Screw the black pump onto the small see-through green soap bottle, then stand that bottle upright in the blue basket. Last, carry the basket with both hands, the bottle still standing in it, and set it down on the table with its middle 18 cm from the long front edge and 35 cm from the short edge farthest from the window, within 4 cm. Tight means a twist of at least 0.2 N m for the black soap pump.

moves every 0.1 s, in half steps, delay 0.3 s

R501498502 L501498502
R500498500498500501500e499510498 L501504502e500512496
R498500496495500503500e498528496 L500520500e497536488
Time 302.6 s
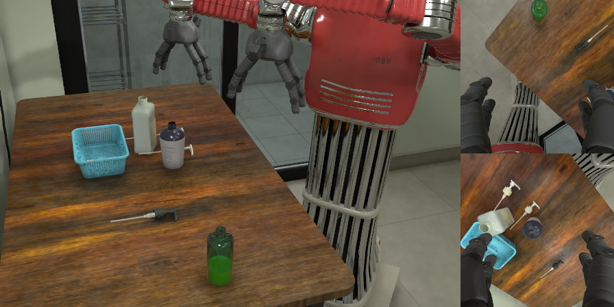C531 R469625566500600500590500456126t518426647i518574647m482574647r482426647e461592643 L522607489500600500410500544126t518574647i518426647m482426647r482574647e602561499

R497510493491500504500e497548495 L500538500e496560482
R497518493491500504500e496560495 L500550500e496572478
R497522495491500504500e496560495 L500546500e497568479
R500530500496500502500e496550497 L501534502e497556484
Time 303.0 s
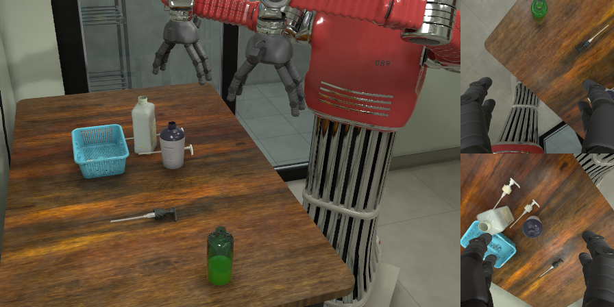C531 R469625565499600498590500456126t518426647i518574647m482574647r482426647e461594643 L522610489500600500410500544126t518574647i518426647m482426647r482574647e602564498

R503536507504500498500e499536498 L503518505e498538486
R506546513513500494500e499520498 Le498518492
R505534511513500494500e500508500
R503514507e500502500
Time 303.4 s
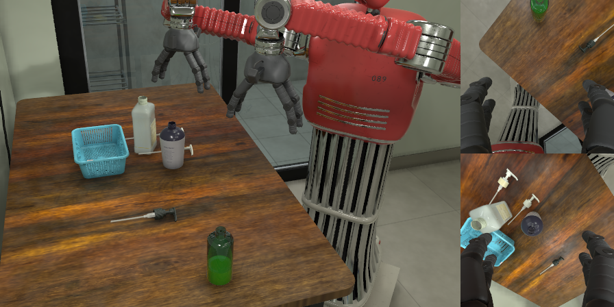C531 R468632564497600494590500456126t518426647i518574647m482574647r482426647e461605642 L522619489500600500410500544126t518574647i518426647m482426647r482574647e601577494

Re500500500
hold
R500498500500498500500t500503500i500497500m500497500r500503500 L502500499499502503500t500497500i500503500m500503500r500497500
R495500498500492500500t500506500i500494500m500494500r500506500 L502504495496504506500t500493500i500507500m500507500r500493500
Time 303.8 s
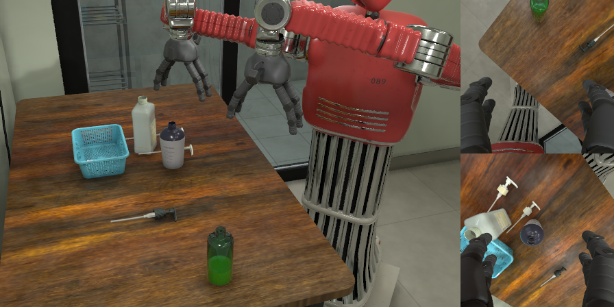C531 R469637566500600500590500456126t518426647i518574647m482574647r482426647e460608642 L522619489500600500410500544126t518574647i518426647m482426647r482574647e601580493

R489500494500484500500t500509500i500491500m500491500r500509500 L505512487492508511500t500491500i500509500m500509500r500491500
R480502490500474500500t500510500i500490500m500490500r500510500 L505524478488512517500t500490500i500510500m500510500r500490500
R472502487500464500500t500509500i500490500m500490500r500510500 L506534471485516525500t500491500i500510500m500510500r500490500
R466504483500454500500t500507500i500489500m500489500r500510500 L507542464481520531500t500493500i500511500m500511500r500489500
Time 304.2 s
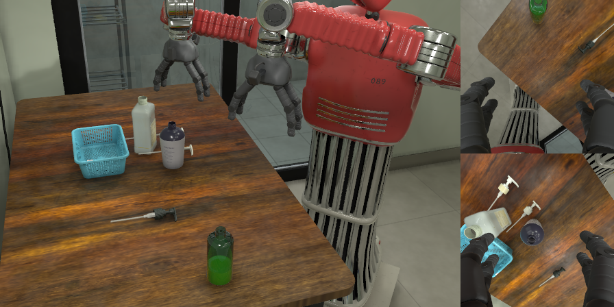C531 R468637566500600500591500459122t518431647i518569647m482569647r482431647e460608642 L522620488497600498411498546121t518569647i518431647m482431647r482569647e603580492

R462504480498450501500t500505500i500489500m500489500r500511500 L507546459480522533500t500495500i500511500m500511500r500489500
R460504481498448501500t500505500i500489500m500489500r500511500 L507546459479524534500t500495500i500504500m500504500r500496500
R458504482499448503500t500506500i500489500m500489500r500511500 L507548457479524534500t500494500i500504500m500504500r500496500
R460504481501448502500t500507500i500489500m500489500r500511500 L508548456479524534500t500498500
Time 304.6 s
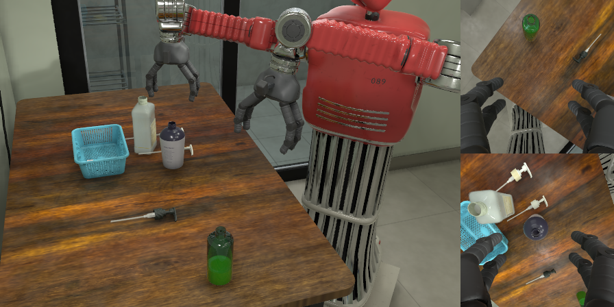C531 R462638562501600500599499485098t518442647i518556647m482556647r482444647e460607640 L522628481479597488418489557097t518558647i518444647m482444647r482556647e613583483

R462504480500450500500t500508500i500489500m500489500r500511500 L508548456479524534500t500494500i500517499m500517499r500483499
R460504481500450500500t500509500i500489500m500489500r500511500 L509548458479524534500t500501500i500501500m500501500r500499500
R460504481498448501500t500509500i500489500m500489500r500511500 L509548458479522534500t500498500i500498500m500498500r500502500
R461504483499448503500t500509500i500488500m500488500r500512500 L507548457479522534500t500498500i500494500m500494500r500506500
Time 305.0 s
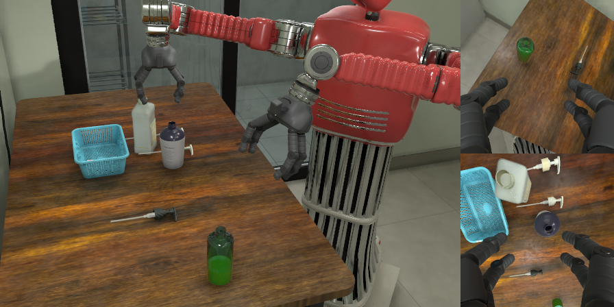C531 R454640558500600501598499521077t518450647i518542647m482542647r482457647e459607636 L523638472454586480433481572087t518553647i518450647m482450647r482550647e629593474

R460504481499448503500t500509500i500489500m500489500r500512500 L507550457479524534500t500498500
R460504481500448500500t500509500i500494500m500494500r500506500 L507550455479524534500
R460504481500448500500t500510500i500496500m500496500r500504500e499492478 L507548455479524534500
R460504481498450501500t500511500e497490479 L507548457477522535500
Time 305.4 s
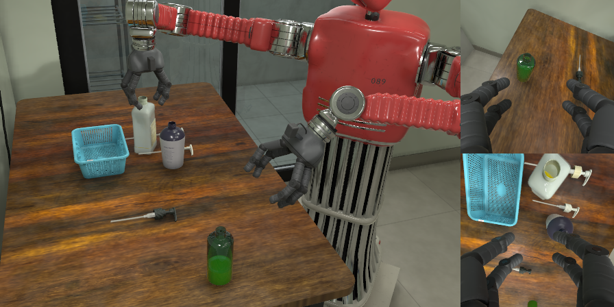C531 R445641554500600500584500555052t518461647i518529647m482529647r482471647e458606632 L524648463431569477451479585082t518549647i518452647m482452647r482548647e644605470

R458506482498448501500t500503499i500493498m500493498r500507498 L505552458477524535500
R460510481500450500500t500509497i500484495m500484495r500516495 L499552461479522534500
R461518483501450502500t500503500i500501500m500501500r500499500 L492554464479522532500
R461530483499448503500t500506499i500497499m500497499r500503499 L481560474481520531500
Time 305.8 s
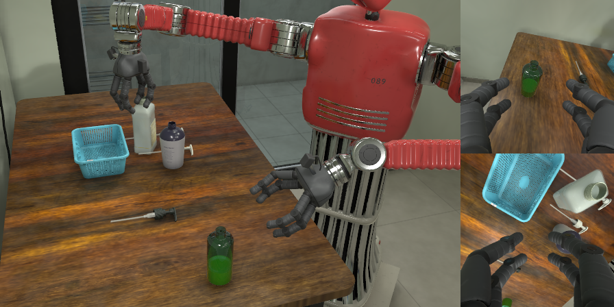C531 R437643550501600500559500581034t518474647i518524647m482524647r482476647e457605627 L524658454414547481470484594082t518549647i518451647m482451647r482549647e656620470

R461542483498448501500t500499501i500508502m500508502r500492502 L471558480482518528500
R460556481498448501500 L465562492485516525500
R460564481500450500500 L465548496487512519500
R461566483500450500500 L474534501493508512500
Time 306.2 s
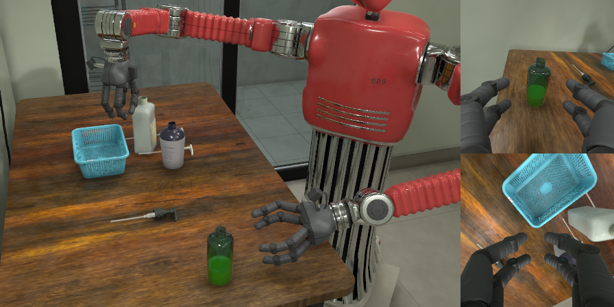C531 R429648546500600500526500597023t518479646i518517645m482517645r482482645e456605622 L522669447404525490487493599082t518549647i518451647m482451647r482549647e656628471

R463562482498452501500 L485516500495504509500
R466556485499456503500 L494508501
R474544488499466503500 L500500500500500500500
R483528492498476501500 L501494502
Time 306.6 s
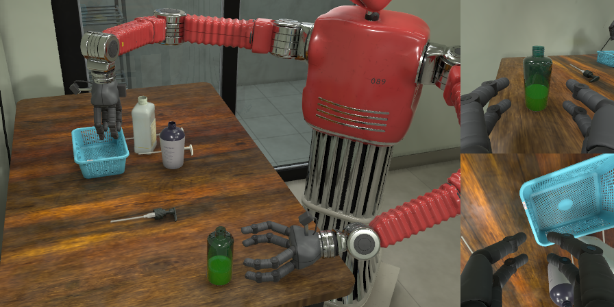C531 R420661542501600500491500600029t518477646i518522646m482522646r482478646e455607616 L515679446401513496496500600082t518549647i518451647m482451647r482549647e645635473

R489516496498486501500e499496487
R496504500500494500500e501496497
R500498500e500498496
Le501508502
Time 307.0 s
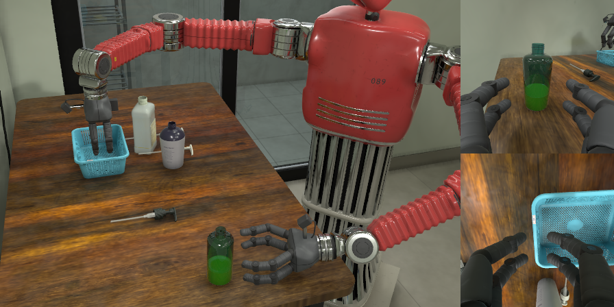C531 R415670539500600500469500595029t518477646i518522646m482522646r482478646e455610611 L515679446401512497496500600082t518549647i518451647m482451647r482549647e644637473

hold
hold
hold
hold
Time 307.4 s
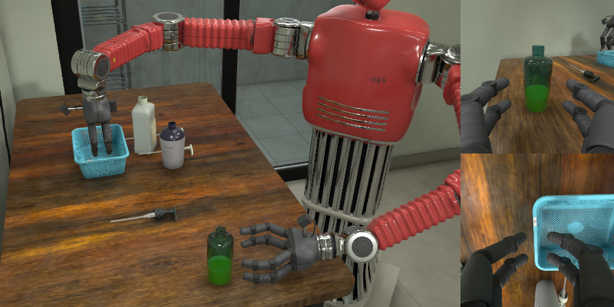C531 R415671539500600500468500595029t518477646i518522646m482522646r482478646e455609611 L515679446401512496496500600082t518549647i518451647m482451647r482549647e644636473

hold
R502494504 L502494504
R502492504
hold
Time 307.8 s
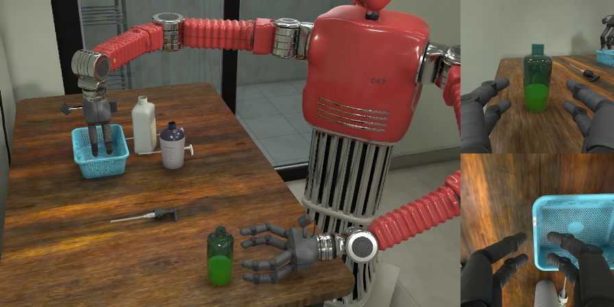C531 R415671539500600500468500595029t518477646i518522646m482522646r482478646e455610611 L515679446401512496496500600082t518549647i518451647m482451647r482549647e644637473

hold
hold
R501504502 L494498501
R501514502 L485498500
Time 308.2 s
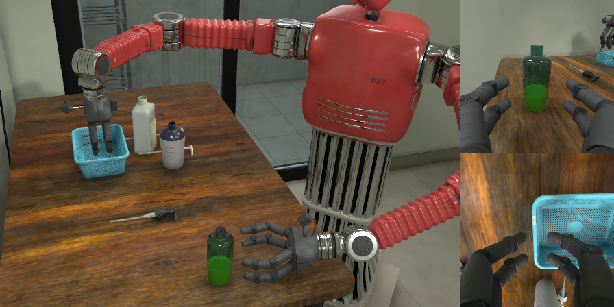C531 R415670539500600500468500595029t518477646i518522646m482522646r482478646e455610611 L515679446401512496496500600082t518549647i518451647m482451647r482549647e644637473

R500526500 L470500501
R500536500498498501500 L458502500
R500542500 L453502500
R501540502 L455502499
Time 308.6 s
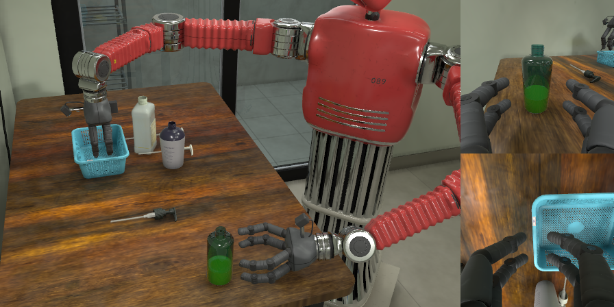C531 R415672539500600500468500595029t518477646i518522646m482522646r482478646e455610611 L513679446401512496496500600082t518549647i518451647m482451647r482549647e643637473

R501530502 L464500499
R501520502 L476500500
L489498501
hold
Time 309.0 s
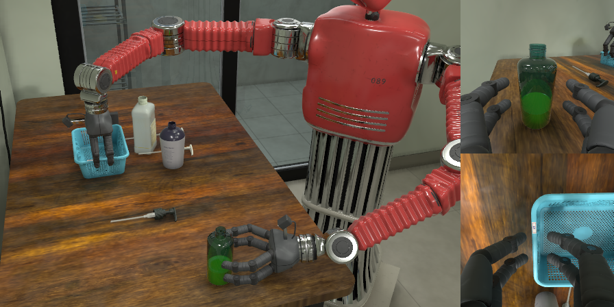C531 R415681539500600500467500594029t518477646i518522646m482522646r482478646e455613611 L504680446401512497497500600082t518549647i518451647m482451647r482549647e633638475

hold
Rt500501500i500499500m500499500r500501500 Lt500498500i500502500m500502500r500498500
Rt500504500i500496500m500496500r500504500 Lt500494500i500505500m500505500r500495500
hold
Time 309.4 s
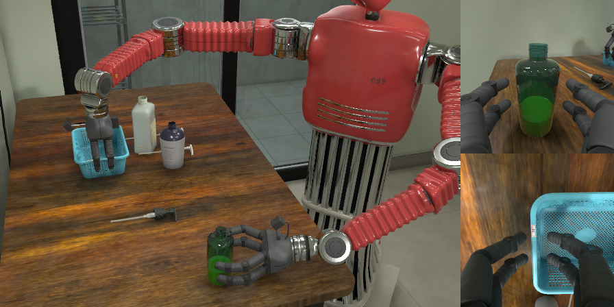C531 R415683539500600500467500594029t518477646i518522646m482522646r482478646e455614611 L501681446401512497496500600082t518549647i518451647m482451647r482549647e628638477

Rt500504500i500496500m500496500r500504500 Li500505500m500505500r500495500
Rt500504500i500496500m500496500r500504500 Li500505500m500505500r500495500
Rt500504500i500496500m500496500r500504500 Lt500498500i500505500m500505500r500495500
Rt500504500i500496500m500496500r500504500 Lt500496500i500505500m500505500r500495500
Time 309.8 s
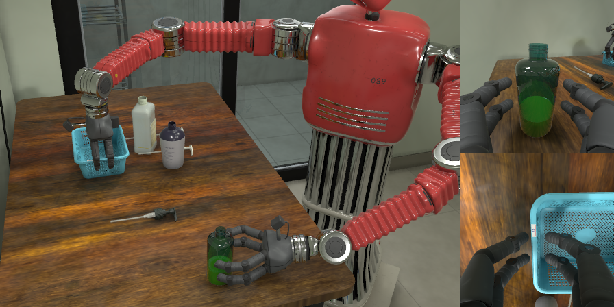C531 R415683539500600500467500594022t518481646i518519646m482519646r482481646e455614611 L501681446401512496496500600073t518544647i518455647m482455647r482545647e628638476

Rt500504500i500496500m500496500r500504500 Lt500495500i500505500m500505500r500495500
Rt500504500i500496500m500496500r500504500 Lt500495500i500505500m500505500r500495500
Rt500504500i500496500m500496500r500504500 Lt500495500i500505500m500505500r500495500
Rt500504500i500496500m500496500r500504500 Lt500495500i500505500m500505500r500495500
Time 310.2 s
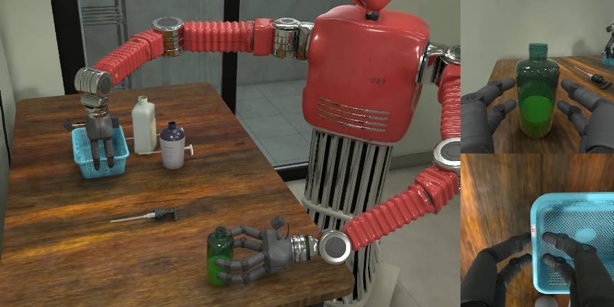C531 R415683539500600500467500594013t518486646i518515646m482515646r482485646e455614611 L501681446401512496496500600064t518541647i518461647m482461647r482539647e628638476

Rt500504500i500496500m500496500r500504500 Lt500495500i500501500m500505500r500499500
Rt500504500i500496500m500496500r500504500 Lt500498500m500500499
Rt500499500i500501500m500495500r500505500 Lt500493498i500510498m500510498r500490498
Ri500501500m500501500r500505500 Lt500487496i500521495m500520495r500479495
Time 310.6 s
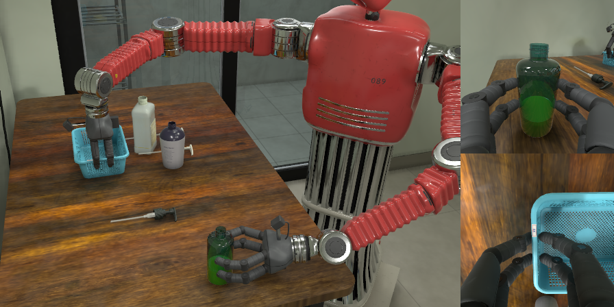C531 R415683539500600500467500594004t518491646i518510646m482510646r482490646e455614611 L501681446401512496496500600054t518535647i518465647m482465647r482535647e628638476

Rt500507497i500490496m500491496r500508496 Lt500482495i500528492m500527492r500473492
Rt500514494i500481491m500482491r500517491 Lm500526493r500474493
Rt500518491i500475486m500475486r500523486
Rt500516492i500476487 Li500525493
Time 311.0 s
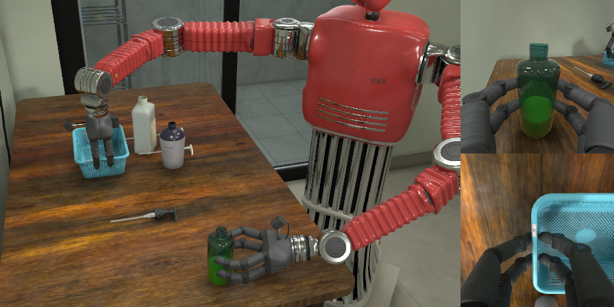C531 R415683539500600500467500594004t518490647i518510647m482509647r482493647e455614611 L501681446401512496496500600050t518533646i518467646m482467646r482533646e628638476

hold
hold
hold
R506498495500498500500 L500494504
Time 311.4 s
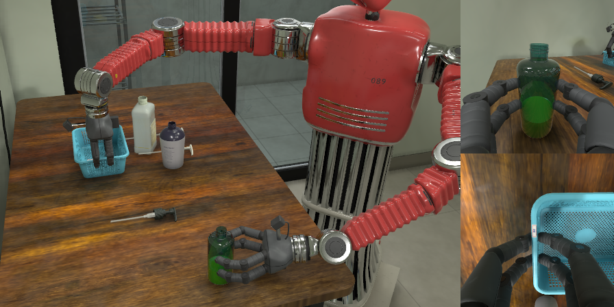C531 R415683539500600500467500594000t518494646i518508646m482507646r482494646e455614611 L501681446401513496496500600049t518533646i518468646m482468646r482533646e628638476

R513500485500496500500 L499490507
R523498474498492501500 L493486512
R531498468498488501500e500496485 L489482518
R542496458498484501500e501492478 L480482533
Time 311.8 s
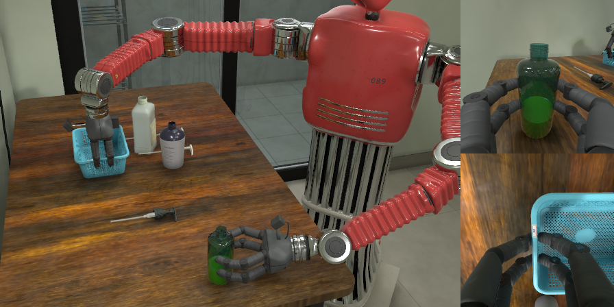C531 R416683538500600501466500594000t518494646i518508646m482507646r482494646e455614610 L501680446401513496496500600049t518533646i518468646m482468646r482533646e629638476

R553496449499482498500 L476482542
R566496443499480498500 L467486553
R573500448500478500500 L467494557
R583498455498478501500 L467498557
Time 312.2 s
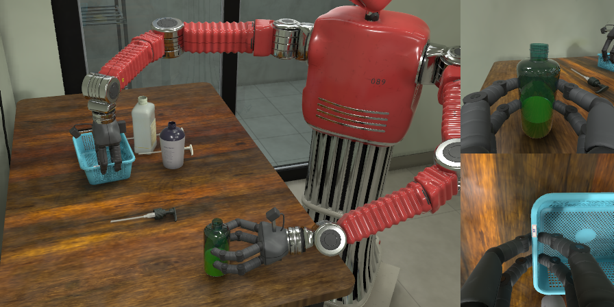C531 R423683531499600500458499591000t518494646i518508646m482507646r482494646e455613606 L498678450401513496496500600049t518533646i518468646m482468646r482533646e629638476

R587496464497478499500 L472500553
R585496474497480499500 L475506545
R578498483499484498500 L480508533
R570498489499486498500e500494491 L487508524
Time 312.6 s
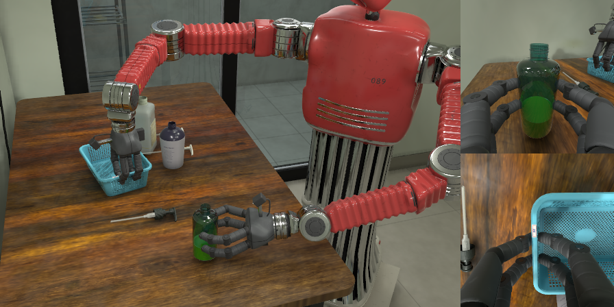C531 R438683520499600501444499583000t518494646i518508646m482507646r482494646e456613600 L491677461401513496496500600049t518533646i518468646m482468646r482533646e627644479

R559498494499490498500 L493506514
R543496498497494499500 L497506508
R528496498497496499500t500512494i500482491m500482491r500516491 L500502504
R513498500t500504499i500494498m500494498r500506498 L500500504
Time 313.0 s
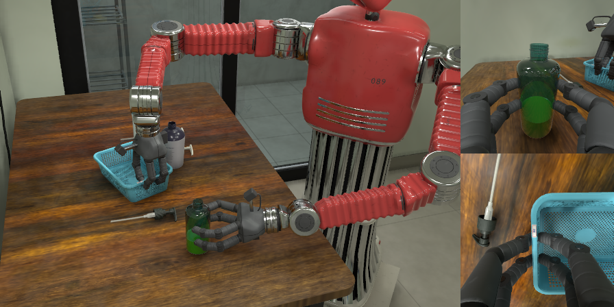C531 R453683517500600500435499576000t518494646i518508646m482507646r482494646e456613598 L488679468401513496496500600049t518533646i518468646m482468646r482533646e624650483

Rt500499500i500501500m500501500r500499500
hold
R501498502500500500500t500500499
Rt500500499i500500499m500500499r500500499
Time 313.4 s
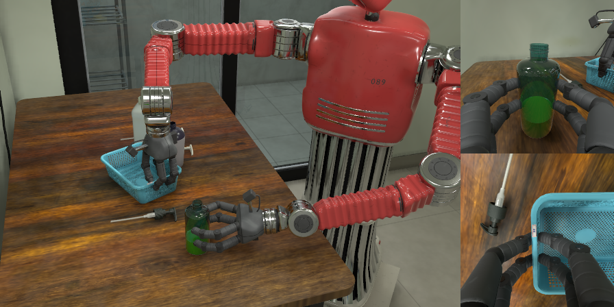C531 R459683516500600500433500574000t518493646i518509646m482508646r482494646e456612598 L487681468401512496496500600049t518533646i518468646m482468646r482533646e624651483

Rt500498500i500502500m500502500r500497500
Rt500493500i500507500m500507500r500491500
Rt500490500i500510500m500510500r500489500
Rt500493500i500506500m500507500r500492500
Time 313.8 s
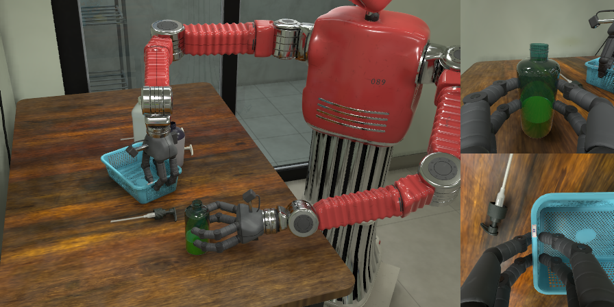C531 R459683516500600500433500574003t518491646i518510646m482510646r482492646e456612597 L487681468401512496496500600049t518533646i518468646m482468646r482533646e624651483

Ri500503501r500496501
Rr500499501
Rt500500501m500500501
hold
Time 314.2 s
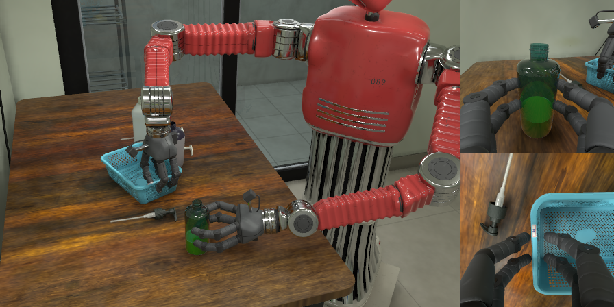C531 R459683516500600500433500574020t518482646i518518646m482518646r482482646e456612598 L487681468401513496496500600049t518533646i518468646m482468646r482533646e624651483

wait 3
R501486502t500497500i500503500m500503500r500497500
R501474502t500493500i500506500m500506500r500494500
R502460499499500503500t500490500i500509500m500509500r500491500
R503450496496502506500t500490500i500510500m500510500r500490500
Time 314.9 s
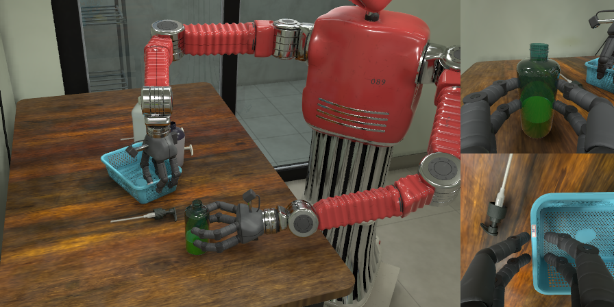C531 R459683516500600500433500574021t518482647i518518647m482518647r482482647e456612598 L487681468401513496496500600049t518533646i518468646m482468646r482533646e624651483

R506448493493506512500
R507452490489510518500
R510462484485512525500
R510472480483512530500
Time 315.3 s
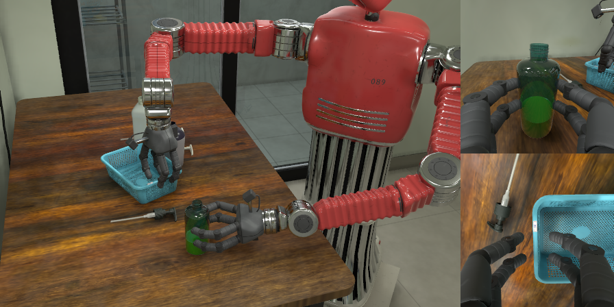C531 R459676516498600499433500575039t518472647i518527647m482526647r482474647e456610598 L487681468401512496496500600049t518533646i518468646m482468646r482533646e624651483

R512480479482514533500
R514482478480514533500
R514486478479514532500
R513488476480514533500
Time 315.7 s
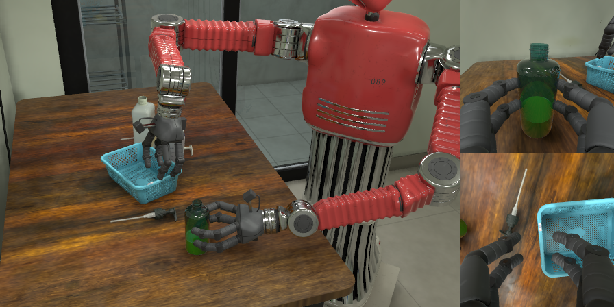C531 R460669512481598490440497580046t518469647i518531647m482530647r482470647e456607599 L487681468401512496496500600049t518533646i518468646m482468646r482533646e624651483

R512496474482516533500
R515504471480516533500e509502454
R514512469480514533500e514506445
R516518468482514533500
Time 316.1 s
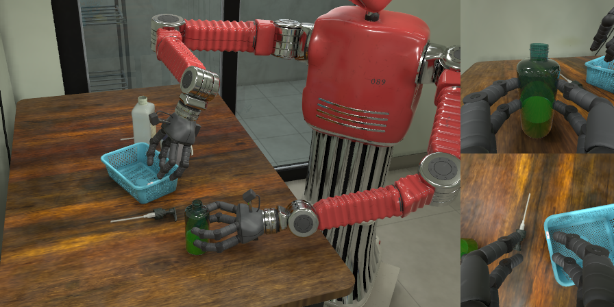C531 R461666507458589480449495586046t518469647i518531647m482531647r482469647e456607595 L487681468401512496496500600049t518533646i518468646m482468646r482533646e624651483

R513528472483514530500
R510534478483512525500
R507538488488508521500
R506538493490506516500
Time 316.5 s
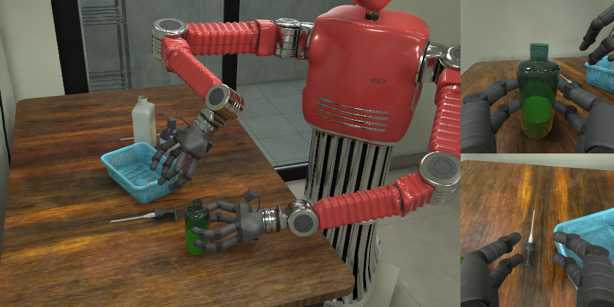C531 R464668500436573475460496592046t518469647i518531647m482531647r482469647e459609584 L487680468401512496496500600049t518533646i518468646m482468646r482533646e624651484

R503532496493504510500
R502520499496502506500
R501508502
hold
